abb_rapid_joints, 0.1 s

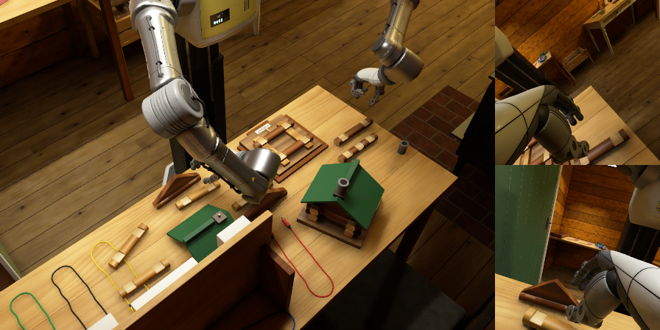R joints 78 47 -127 89 -54 88 47, 346 -311 109, -37 -38 -85, -93 9 37, 35, tips 14 25 134, 25 76 135, 7 77 135, -11 44 71. L joints 60 55 -69 107 108 -101 -118, 491 254 158, 0 0 -100, 100 -5 0, 36, tips 14 -24 134, 26 -77 135, 7 -77 135, -11 -43 71. Torso joints 847. Base. Camera 1086 -797 1194, -48 43 -77, 67 74 0
T_ROB_R: MoveAbsJ [78.2,46.7,-126.6,89.1,-54.1,87.9,47.0], vmax, fine, tool0;
T_ROB_R: g_MoveTo 35.2;
T_ROB_R: Set_thumb [14.4,25.2,133.8];
T_ROB_R: Set_index [25.4,76.2,135.3];
T_ROB_R: Set_middle [6.6,76.9,135.4];
T_ROB_R: Set_ring [-10.8,43.5,71.2];
T_ROB_L: MoveAbsJ [60.3,55.3,-68.7,107.3,108.4,-101.0,-118.2], vmax, fine, tool0;
T_ROB_L: g_MoveTo 36.3;
T_ROB_L: Set_thumb [14.3,-24.4,133.7];
T_ROB_L: Set_index [25.6,-76.9,135.3];
T_ROB_L: Set_middle [7.3,-76.9,135.1];
T_ROB_L: Set_ring [-10.7,-43.4,71.3];
Set_torso [847.1];
Set_base [0.0,0.0,0.0];

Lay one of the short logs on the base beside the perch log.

T_ROB_R: MoveAbsJ [74.0,46.0,-123.6,86.2,-56.5,88.1,47.5], vmax, fine, tool0;
T_ROB_R: g_MoveTo 35.0;
T_ROB_R: Set_thumb [14.4,25.4,133.8];
T_ROB_R: Set_index [25.4,76.5,135.2];
T_ROB_R: Set_ring [-10.4,43.5,71.3];
T_ROB_L: g_MoveTo 36.4;
T_ROB_L: Set_thumb [14.5,-24.4,133.5];
T_ROB_L: Set_index [25.6,-77.6,135.8];
T_ROB_L: Set_middle [7.3,-76.9,135.2];
T_ROB_L: Set_ring [-10.6,-43.3,71.4];
Set_base [0.1,0.0,0.0];
